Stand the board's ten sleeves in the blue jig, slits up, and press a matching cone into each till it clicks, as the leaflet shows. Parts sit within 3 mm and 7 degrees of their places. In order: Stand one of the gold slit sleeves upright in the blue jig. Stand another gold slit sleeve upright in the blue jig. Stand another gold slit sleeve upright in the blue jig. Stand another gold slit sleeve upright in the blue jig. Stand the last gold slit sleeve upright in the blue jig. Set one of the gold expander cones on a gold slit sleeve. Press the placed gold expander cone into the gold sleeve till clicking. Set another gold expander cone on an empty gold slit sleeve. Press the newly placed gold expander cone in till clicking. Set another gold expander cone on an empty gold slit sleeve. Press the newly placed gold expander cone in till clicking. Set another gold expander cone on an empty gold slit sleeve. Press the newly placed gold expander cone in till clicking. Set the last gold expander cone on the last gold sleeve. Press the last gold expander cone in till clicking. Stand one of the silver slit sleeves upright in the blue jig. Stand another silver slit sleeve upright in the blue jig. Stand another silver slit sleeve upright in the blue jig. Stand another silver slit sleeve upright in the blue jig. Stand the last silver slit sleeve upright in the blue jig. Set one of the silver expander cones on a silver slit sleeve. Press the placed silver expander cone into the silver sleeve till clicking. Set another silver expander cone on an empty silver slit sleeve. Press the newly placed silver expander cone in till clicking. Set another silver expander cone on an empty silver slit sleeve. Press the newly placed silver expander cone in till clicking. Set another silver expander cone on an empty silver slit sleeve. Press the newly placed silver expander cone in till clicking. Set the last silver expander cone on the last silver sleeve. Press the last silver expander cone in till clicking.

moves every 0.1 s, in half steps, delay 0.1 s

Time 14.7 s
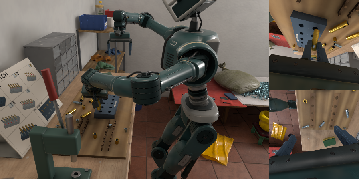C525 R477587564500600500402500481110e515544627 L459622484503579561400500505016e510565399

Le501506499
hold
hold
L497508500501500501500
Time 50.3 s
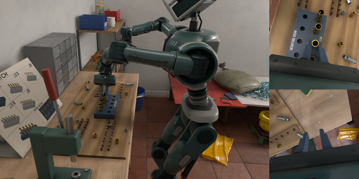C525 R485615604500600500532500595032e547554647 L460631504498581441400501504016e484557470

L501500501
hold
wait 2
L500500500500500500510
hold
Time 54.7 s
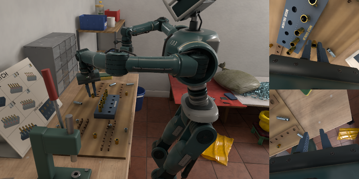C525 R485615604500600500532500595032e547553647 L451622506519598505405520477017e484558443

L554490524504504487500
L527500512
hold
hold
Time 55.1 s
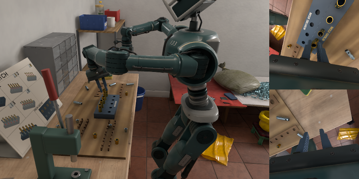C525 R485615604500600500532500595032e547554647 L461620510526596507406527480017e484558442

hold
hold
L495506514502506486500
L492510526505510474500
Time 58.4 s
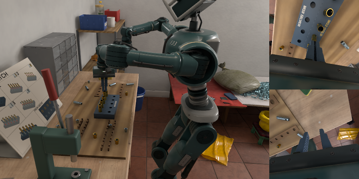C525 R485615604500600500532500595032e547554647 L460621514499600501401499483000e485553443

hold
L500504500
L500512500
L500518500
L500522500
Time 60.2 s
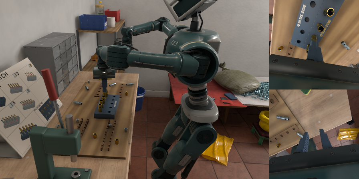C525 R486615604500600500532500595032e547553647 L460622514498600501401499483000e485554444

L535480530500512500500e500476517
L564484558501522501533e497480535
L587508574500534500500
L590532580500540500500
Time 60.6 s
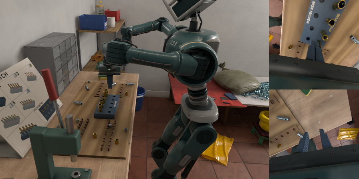C525 R486615604500600500532500595032e547553647 L472621524499600501400499498009e484551451

L583550573500538500500
L571558562500532500500
L548548540501520499500
L522534518501508499500
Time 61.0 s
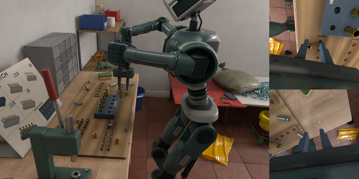C525 R485615604500600500532500595032e547553647 L487631536500600501402499521033e483557464

L504516504
L500506500500500500500
hold
L500500500
L500502503
L503508514
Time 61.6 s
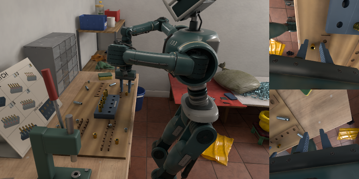C525 R485615604500600500532500595032e547553647 L487633537500600501402500521033e483558464

L505514527
L505522530
L505526524
L502524513
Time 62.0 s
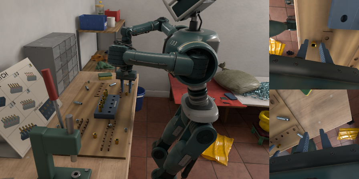C525 R485615604500600500532500595032e547553647 L488636541500600501402500521033e484560469

L500516506500502500467
hold
hold
hold
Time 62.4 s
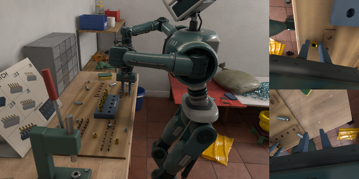C525 R485615604500600500532500595032e547553647 L488639543500600501402500522023e484562471

hold
hold
L500498500
L499486499
L494468495500498503500
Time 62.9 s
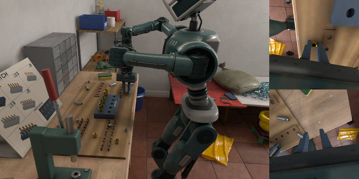C525 R485615604500600500532500595032e547553647 L488639543500600501402500522017e484562471

L471446475500494511500
L445432453502488518500
L422434434502482524500
L410446426502480530500
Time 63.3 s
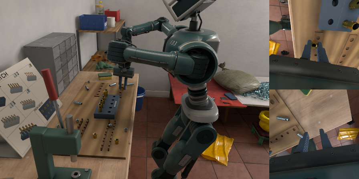C525 R485615604500600500532500595032e547553647 L478626535488599502402488514017e484552461

L409464428502484527500
L417476433502488521500e510474440
L445492453502492513500
L472500477
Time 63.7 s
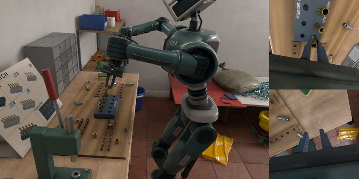C525 R485615604500600500532500595032e547553647 L462620522473596502404473505017e485547449

hold
hold
hold
hold
L500504517499502513500
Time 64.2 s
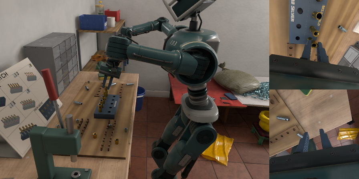C525 R485615604500600500532500595032e547553647 L461620521472596502404472504017e485547448

L501506531498504523500
L502508527498504520500
R500500500 L502508510
L503506500501502499500
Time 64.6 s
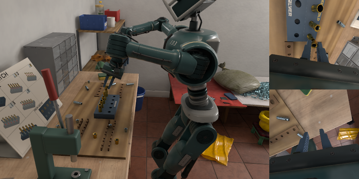C525 R485615604500600500532500595032e547553647 L461622525461592501408461506017e485546454

L504504498501500493500
L503502500498500482500
L500502500498500470500
L496500502499500460500
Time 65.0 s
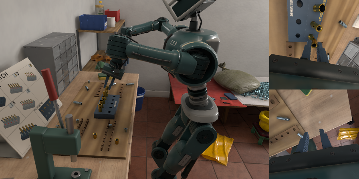C525 R485615604500600500532500595032e547553647 L462623525470595501405470507017e484548453

L496500502497500456500
L497502503498502462500
L499504501498502473500
L499504499500500486500
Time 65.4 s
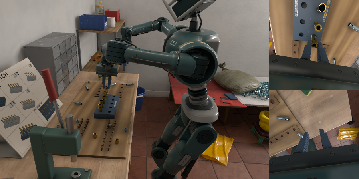C525 R485615604500600500532500595032e547553647 L461623525497600499400497508017e483554455

L500506500
L500506500
hold
hold
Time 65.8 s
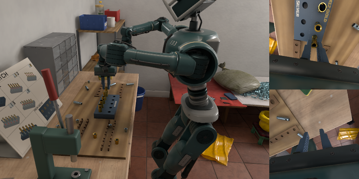C525 R485615604500600500532500595032e547553647 L461624525501600499400502508017e483555456

hold
L500500500500500500510
L500500500500500500509
hold
hold
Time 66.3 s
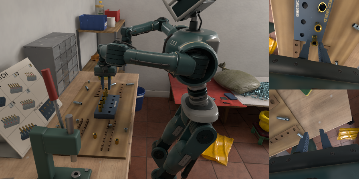C525 R485615604500600500532500595032e547553647 L461624525501600499400501508026e483555456

L500494500
L500486500
L499482499501500501500
L500486497503500503500
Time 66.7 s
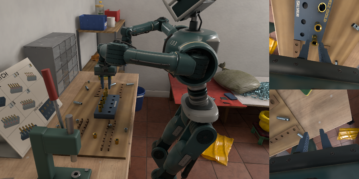C525 R485615604500600500532500595032e547553647 L461623525501600499400501508026e483554456

L500492497503500503474
hold
hold
hold
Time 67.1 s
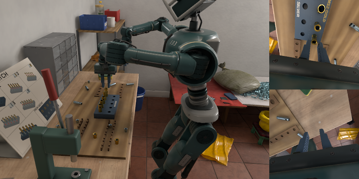C525 R485615604500600500532500595032e547553647 L461621525500600501400500508016e484553454

hold
hold
L500504500
L500512500
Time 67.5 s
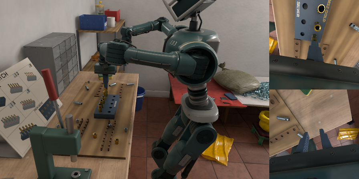C525 R485615604500600500532500595032e547553647 L461621525500600501400500508000e483553454

L500518500
L500522500
L500528500
L500536500
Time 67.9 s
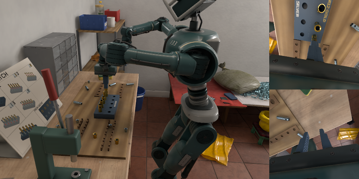C525 R486615604500600500532500595032e547553647 L461622525499600501400499508000e483554454

L499540499
L499542499
hold
L499544499
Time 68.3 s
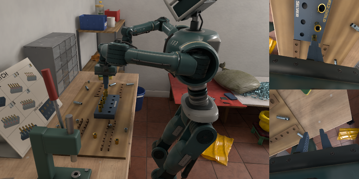C525 R486615604500600500532500595032e547553647 L461622525499600500400499508000e483554454

L499544499501500499500
hold
hold
L497508494
L492480485500496497500
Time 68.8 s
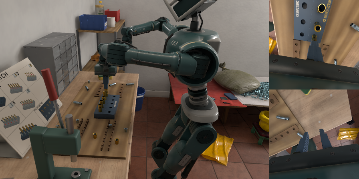C525 R486615604500600500532500595032e547553647 L461622525500600501400500508000e483554454

L473470450500486500500
L456472412501478501533
L446498386501468501500e516492416
L440516380500460500500
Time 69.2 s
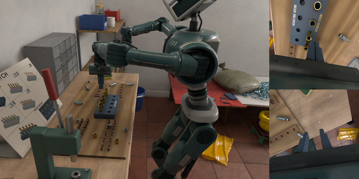C525 R485615604500600500532500595032e547553647 L453619509499600501400500493009e485552442

L439524379499454499500
L439528379499450499500
L440534377500452500500
L441538381500454500500
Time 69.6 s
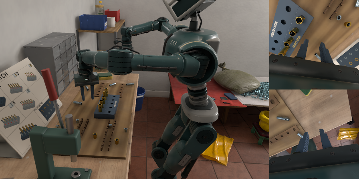C525 R485615604500600500532500595032e547553647 L440624484500600501408501460033e489555428

L443538386499462501500
L447540393499470501500
L462532423500482500500
L479522458500490500500
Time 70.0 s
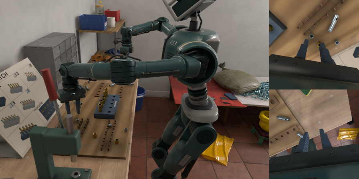C525 R485615604500600500532500595032e547553647 L430631464500600501419500441033e491560423

L491510486
hold
hold
hold
L489506514
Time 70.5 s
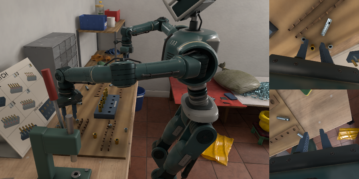C525 R485615604500600500532500595032e547553647 L428633460500600501421500439033e491562423

L479514525
L480522527
L485526519
L492522512
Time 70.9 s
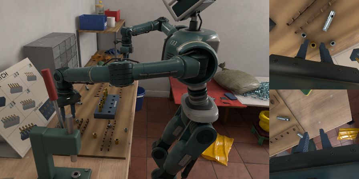C525 R485615604500600500532500595032e547553647 L425637465500600501421501439033e488565429

L496514504500500500467
L499508501
hold
hold
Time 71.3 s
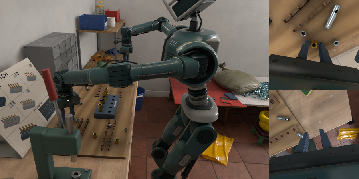C525 R485615604500600500532500595032e547553647 L424639466501600501421501439020e488566430

hold
hold
L501498499
L503484500
L506468505499502499500
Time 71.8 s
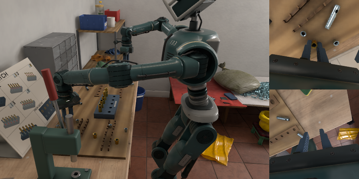C525 R485615604500600500532500595032e547553647 L424638466500600501421501439017e488565430

L526450528501510493500
L552440552503518489500e504460496
L576442571505528483500
L586454581509534479500
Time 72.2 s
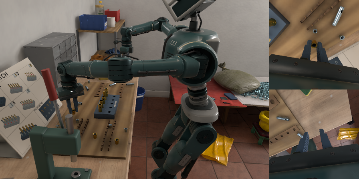C525 R485615604500600500532500595032e547554647 L434627475507600502414507449017e488558429

L590464588511536477500
L592470589511536477500
L590478585511530480500
L581486577509524484500
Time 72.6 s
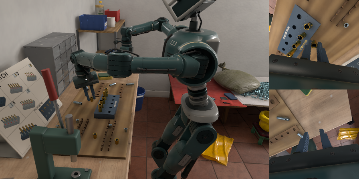C525 R485615604500600500532500595032e547553647 L453621492523597505407523473017e487557432

L555496552507514490500
L528502526
L509504508
hold
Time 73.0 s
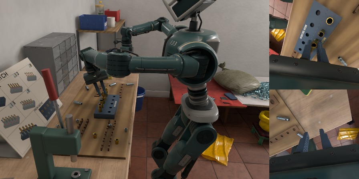C525 R485615604500600500532500595032e547553647 L460620500527596506406528479017e487557434

hold
hold
L496506516502506486500
L494510527505510474500
L495512523505508477500
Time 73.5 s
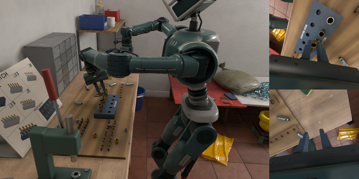C525 R485615604500600500532500595032e547553647 L460621500530595506407531481017e486558436

L497510509503502491500
L499506499499500501500
L497504497499500507500
L497502500498500517500
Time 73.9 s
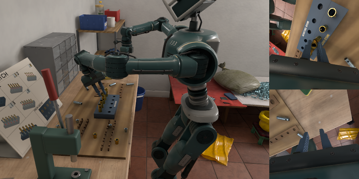C525 R485615604500600500532500595032e547553647 L460623503540592507410540484017e484562442

L500500500494498530500e508468477
L503500500493500540500
L504500501491500544500
L503502500493500537500
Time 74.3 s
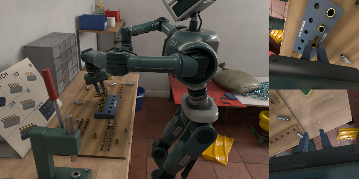C525 R485615604500600500532500595032e547553647 L459623503521598504404522483017e486557438

L503502500495498526500
L501506499497500511500
L500508500
L500506500500500500500
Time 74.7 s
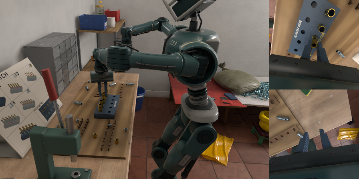C525 R485615604500600500532500595032e547553647 L460624503502600500402502482017e487553436

hold
hold
hold
L500500500500500500510
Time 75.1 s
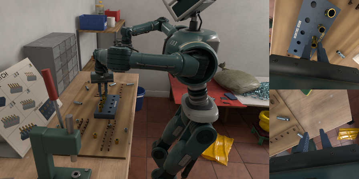C525 R485615604500600500532500595032e547553647 L460624503501600500402501482017e487553436

L500500500500500500508
hold
hold
L500494500
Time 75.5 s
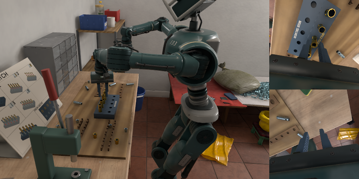C525 R485615604500600500532500595032e547553647 L460624503501600500402501482025e487553436

L500486500
L500482500
L500486497502500504500
L500492497502500504475
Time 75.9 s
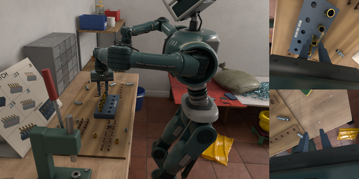C525 R485615604500600500532500595032e547553647 L460622503501600500402501482025e487552435

hold
hold
hold
hold
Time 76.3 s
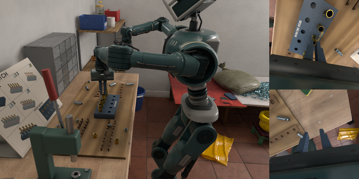C525 R485615604500600500532500595032e547553647 L460621503499600501402500482003e487551434

L500500500
L500504500
L500510500
L500518500
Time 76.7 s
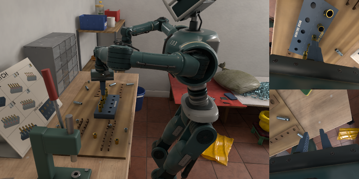C525 R485615604500600500532500595032e547553647 L460622503500600501402500482000e487551434

L500522500
L500528500
L500536500500500500500
L500540500
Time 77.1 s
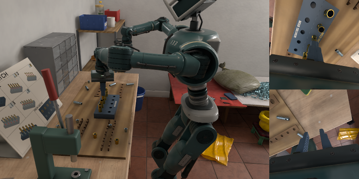C525 R486615604500600500532500595032e547553647 L460622503499600501402499482000e487552434

L500542500
L500544500
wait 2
L500514494
L501490482
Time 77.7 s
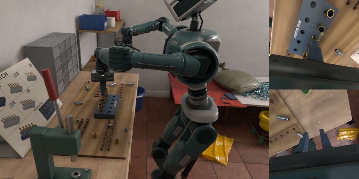C525 R486615604500600500532500595032e547553647 L460622503498600501402498482000e487552435

L503484442500496500500
L506490401501490501533e540488414
L508506375500486500500e551494402
L505516370500482500500
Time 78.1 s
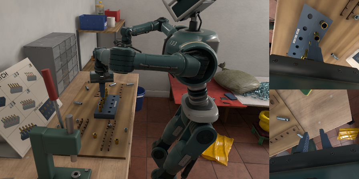C525 R485615604500600500532500595032e547553647 L460621489499600501403499478006e494551420

L505522370500480500500
L508524370500480500500
L508528370499480499500
L506530371499482499500
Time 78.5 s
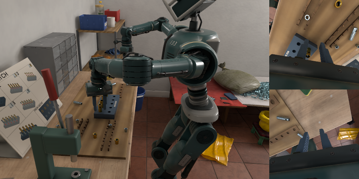C525 R485615604500600500532500595032e547553647 L461625462498600501406499465033e508555401

L506532374499484499500
L505530384499488499500e561516456
Re500506500 L503524418499492499500e540506472
L503516456500496500500
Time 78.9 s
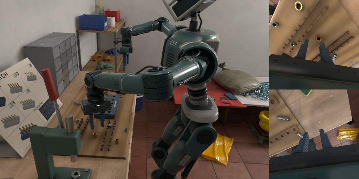C525 R485615604500600500532500595032e547553647 L462631439499600500410499456033e519558392

L501508484
hold
hold
L500500500
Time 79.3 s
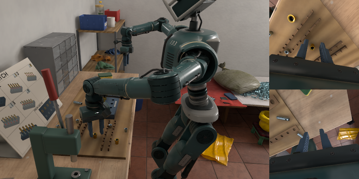C525 R485615604500600500532500595032e547554647 L462633433499600500411500454033e522559390

L499502501
L492506514
L485514527
L484522529
L488526522
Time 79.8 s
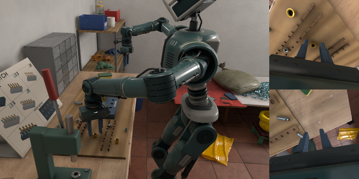C525 R485615604500600500532500595032e547554647 L461635437499600500411500454033e519559392

L495522511501500501500
L499516504501500501467
hold
hold
